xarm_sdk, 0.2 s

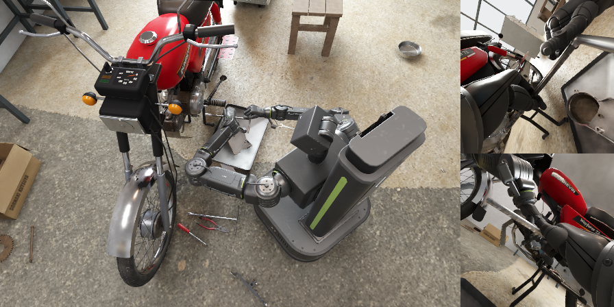R 544 -14 260, 46 71 -53, 34 42 84, 0, tips 53 82 65, 19 37 47, 4 41 53, -10 36 40, -24 38 44. L 586 47 269, 41 1 -91, -68 67 -30, 0, tips 10 -44 99, 18 -22 94, 5 -38 50, -8 -36 47, -18 -35 43. Base. Camera -214 489 1551, 42 -22 -88, -57 -82 -7
right.set_servo_cartesian([543.6, -13.7, 260.2, 122.3, -2.9, 145.5])
right.set_gripper_position(0)
right.move_thumb(53.0, 81.9, 64.9)
right.move_index(19.1, 36.6, 47.3)
right.move_middle(4.1, 41.0, 52.8)
right.move_ring(-10.2, 35.7, 40.0)
right.move_little(-24.3, 37.9, 43.7)
left.set_servo_cartesian([586.3, 46.5, 268.8, -161.6, 16.2, -129.3])
left.set_gripper_position(0)
left.move_thumb(10.0, -44.2, 99.4)
left.move_index(18.2, -21.8, 94.2)
left.move_middle(4.6, -38.5, 49.9)
left.move_ring(-8.3, -36.2, 46.7)
left.move_little(-18.3, -35.2, 42.7)
base.move(0.0, 0.0, 0.0)

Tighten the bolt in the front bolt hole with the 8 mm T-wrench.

right.set_servo_cartesian([551.0, -3.9, 251.4, 122.6, -2.1, 145.5])
right.move_thumb(53.3, 80.5, 66.8)
right.move_index(19.2, 38.4, 47.0)
right.move_middle(4.1, 42.3, 48.8)
right.move_ring(-11.1, 38.0, 38.2)
right.move_little(-24.5, 38.9, 43.0)
left.set_servo_cartesian([593.7, 56.2, 259.0, -161.1, 16.1, -129.6])
left.move_thumb(19.4, -79.4, 71.2)
left.move_index(23.2, -1.8, 71.2)
left.move_middle(5.2, -37.8, 52.2)
left.move_ring(-8.4, -36.4, 47.3)
left.move_little(-18.0, -35.2, 42.7)
